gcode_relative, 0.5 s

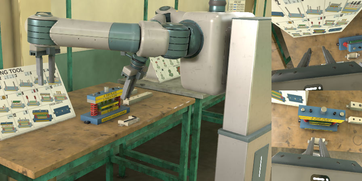R 488 48 134, 38 1 -92, 9 -100 2, 20. L 639 385 229, 0 0 -100, 14 -99 0, 49. Base. Camera -672 1211 579, 66 -71 -24, -72 -69 3

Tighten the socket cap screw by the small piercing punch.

T1 G91 G1 X-23.2 Y-10.1 Z-23.0 A-18.7 B2.6 C40.5 S19.9
